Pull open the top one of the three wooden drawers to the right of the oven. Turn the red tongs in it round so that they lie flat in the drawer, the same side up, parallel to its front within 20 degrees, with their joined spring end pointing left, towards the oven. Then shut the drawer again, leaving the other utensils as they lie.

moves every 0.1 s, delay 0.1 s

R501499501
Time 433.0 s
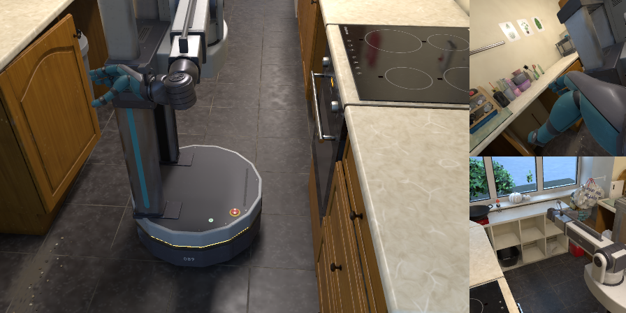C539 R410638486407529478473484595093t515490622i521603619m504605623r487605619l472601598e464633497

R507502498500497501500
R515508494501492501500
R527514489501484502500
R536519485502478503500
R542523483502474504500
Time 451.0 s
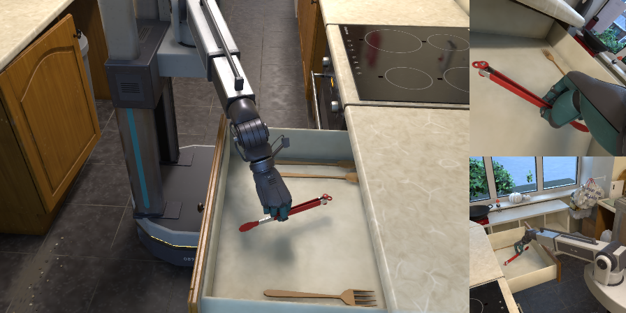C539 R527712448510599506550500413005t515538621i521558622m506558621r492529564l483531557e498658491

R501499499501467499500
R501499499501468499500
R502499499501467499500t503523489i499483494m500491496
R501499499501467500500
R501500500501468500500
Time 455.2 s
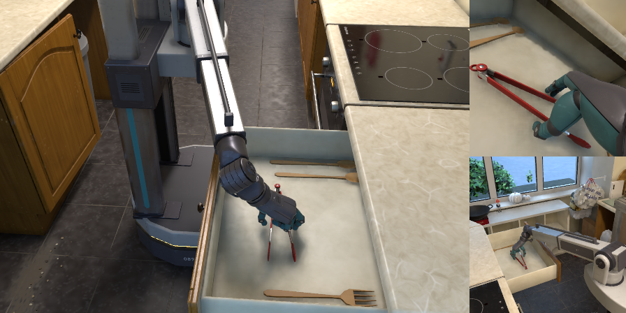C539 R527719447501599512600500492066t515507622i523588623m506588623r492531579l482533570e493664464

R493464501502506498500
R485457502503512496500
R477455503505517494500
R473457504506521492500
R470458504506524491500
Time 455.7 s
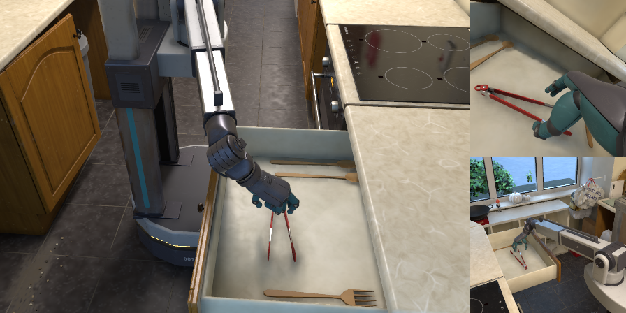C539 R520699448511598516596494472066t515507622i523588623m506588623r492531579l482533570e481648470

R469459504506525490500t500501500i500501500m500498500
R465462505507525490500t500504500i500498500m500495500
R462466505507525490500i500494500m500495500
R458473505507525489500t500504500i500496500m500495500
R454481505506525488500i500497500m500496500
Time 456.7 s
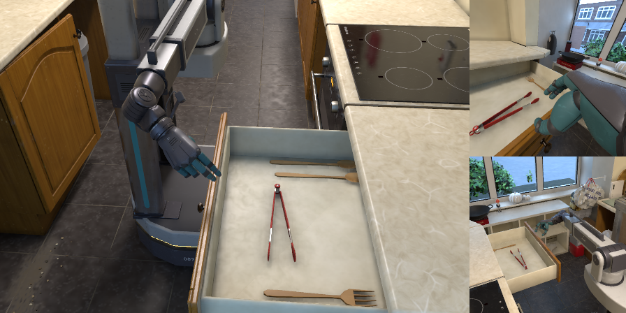C539 R476677453562579504530481406052t515514622i523582623m506580623r492531578l482533570e437645502

R473542506510520489500t500503500i500499500m500498500l500500501
R485549504511518490500t500497501m500503501
R494550503510515492500
R501541502507510495500t500498500m500502500
R504530501505505497500
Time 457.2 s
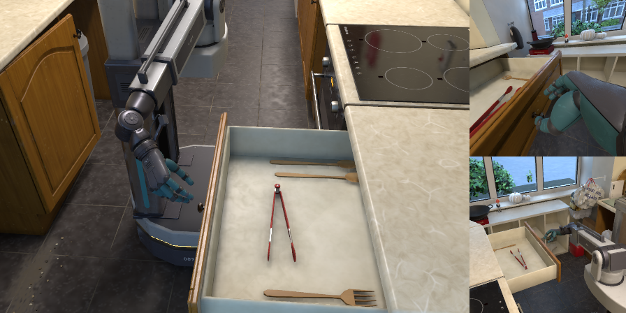C539 R466700455575566494495496400049t515516622i523580623m506580623r492531578l482532570e434666509

R505520501503502499500
R504513501
R503507501500501501500
hold
hold
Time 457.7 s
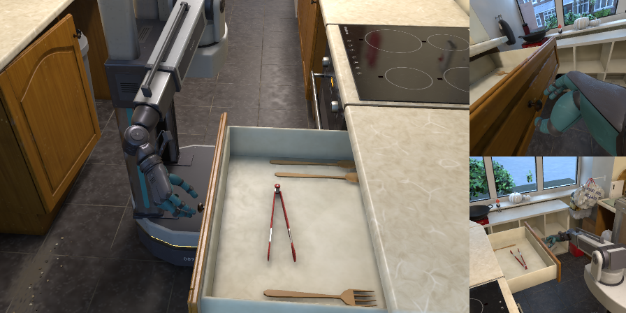C539 R467709455576564493492500400050t515515622i523580623m506580623r492531578l482532570e435672510

hold
R509499500
R518499499
R521499499
R521499499
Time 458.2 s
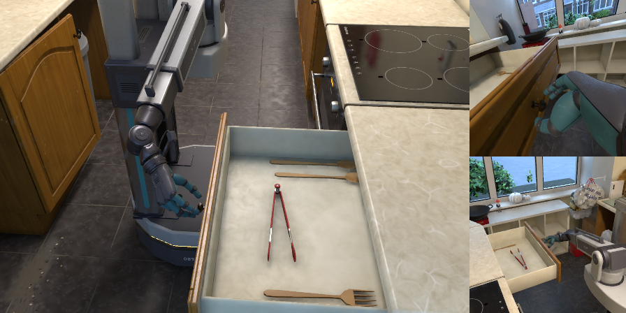C539 R472709454576565493492500400050t515515622i523580623m506580623r492531578l482532570e440671509

R523500498
R529500498
R542500498
R553500497i502501500
R559501496
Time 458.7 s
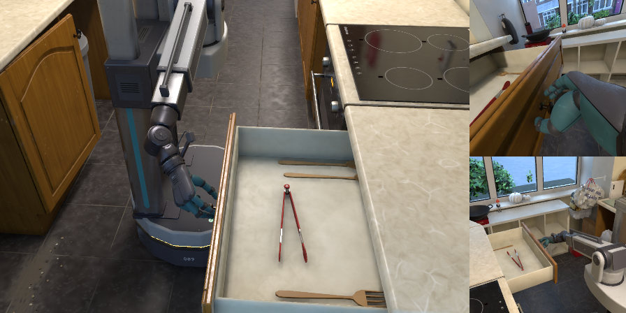C539 R487708453576565493491500400050t515515622i522580623m506580623r492531578l482532570e454671508

R559501496
R558500496i502501500
R559500496
R559500496
R559500496
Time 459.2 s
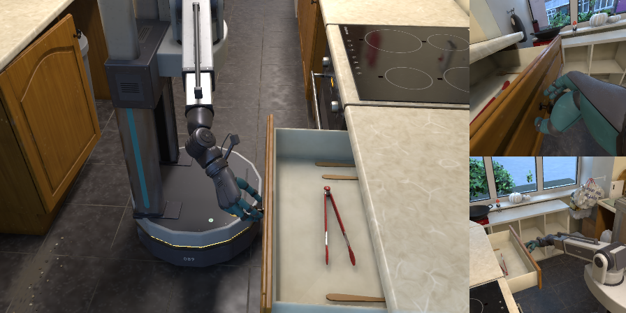C539 R517709451576565493491500400050t515515622i524579623m506580623r492531578l482532570e479671506

R558500496i502502500
R558500496
R559500496
R558500496i501503500
R558500496
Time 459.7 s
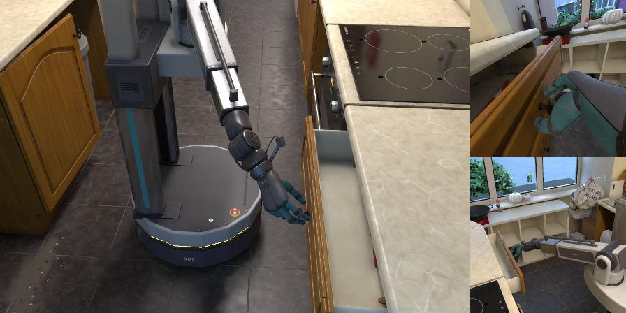C539 R547709448576564493491500400050t515515622i524579623m506580623r492531578l482532570e504672502

R556500496
R546500497i501504499
R533500497
R522500498
R516500499i501502500
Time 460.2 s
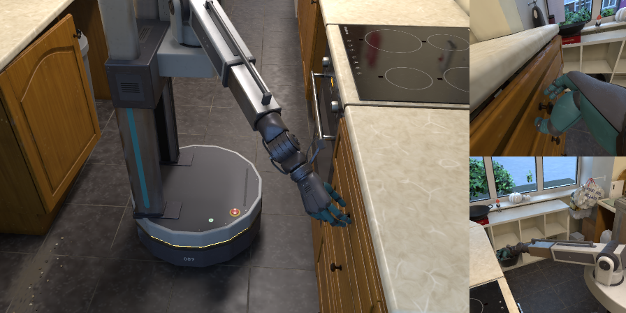C539 R570709446576564493491500400051t515515622i524580622m506580623r492531578l482532570e522673499

R511500500i501502501
R508500500
R506500500
R504500500
R503500500
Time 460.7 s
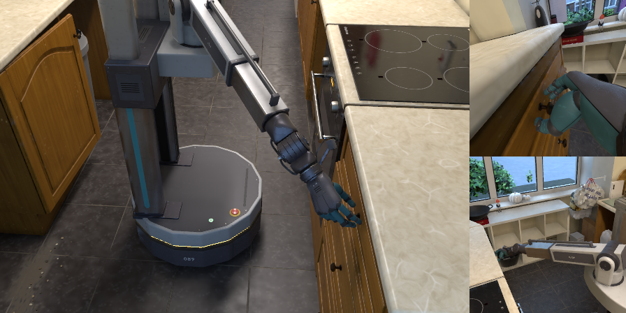C539 R574709446576564493491500400051t515515622i524581623m506580623r492531578l482532570e525673499

R503500500i501501500
hold
R502500500
R502500500
hold
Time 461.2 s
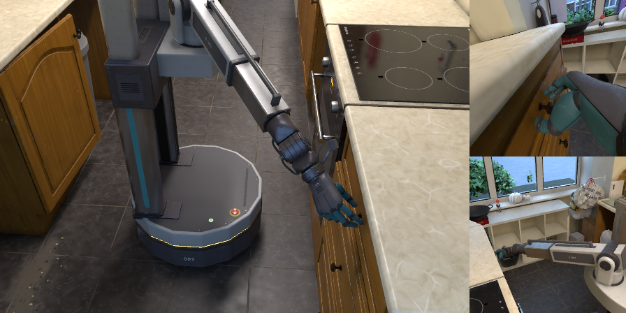C539 R575709446576564493491500400051t515515622i524580623m506580623r492531578l482532570e526673499

R502500500
R503500500
R504500500i501501500
R504500500
hold
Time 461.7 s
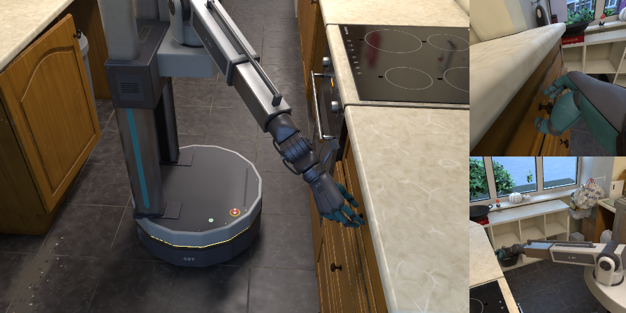C539 R576708446576564493491500400050t515515622i523580623m506580623r492531578l482532570e526673498

hold
R494499501
R484496502
R470491502
R463486503i499499500
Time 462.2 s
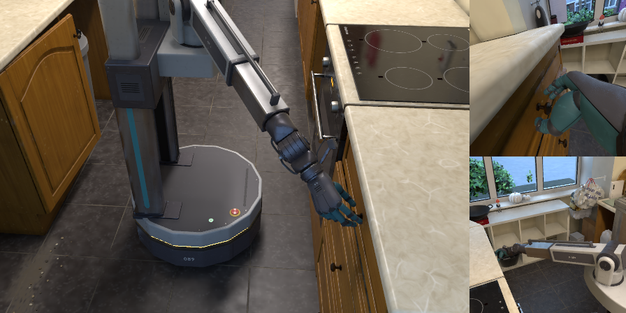C539 R572707446576564493491500400051t515515622i525581623m506580623r492531578l482532570e520671499

R461480504
R463477504
R470479503
R478483502
R484487501
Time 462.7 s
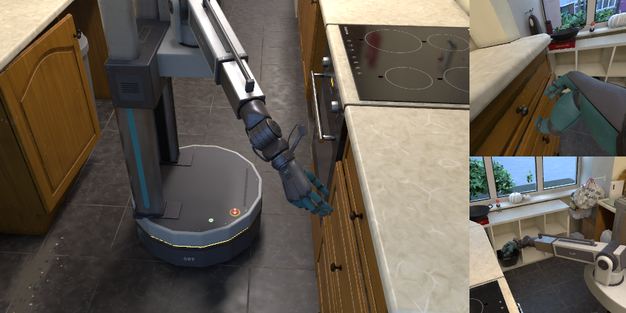C539 R553697448576564493491500400051t515515622i524580623m506580623r492531578l482532570e505662502

R489491501
R495495501
hold
R500500500
hold
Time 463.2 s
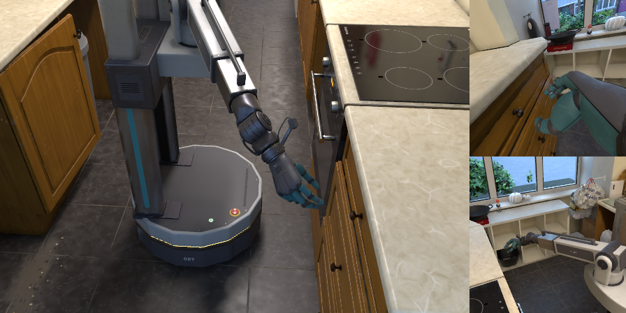C539 R548694448576564493492500400051t515515622i524580623m506580623r492531578l482532570e502659503

hold
hold
hold
hold
hold
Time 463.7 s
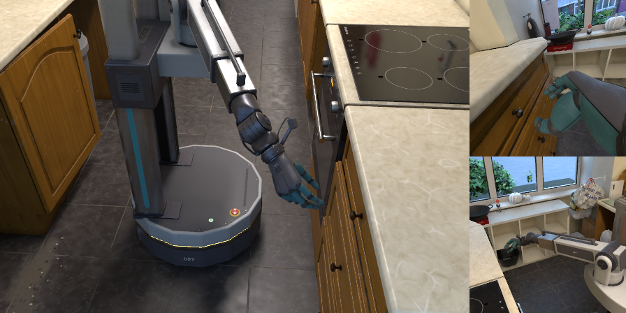C539 R548694448576564493492500400051t515515622i524580623m506580623r492532578l482532570e502659503

hold
hold
hold
hold
hold
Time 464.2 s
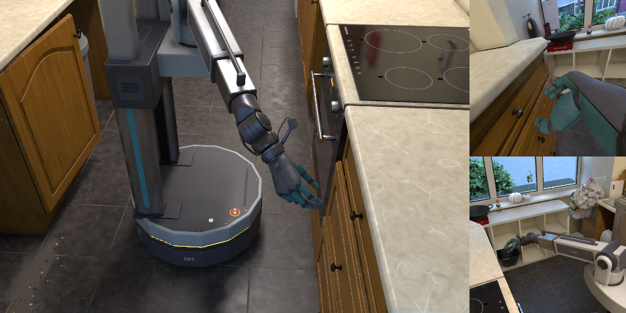C539 R548694448576564493492500400051t515515622i524580623m506580623r492531578l482532570e502659503

done
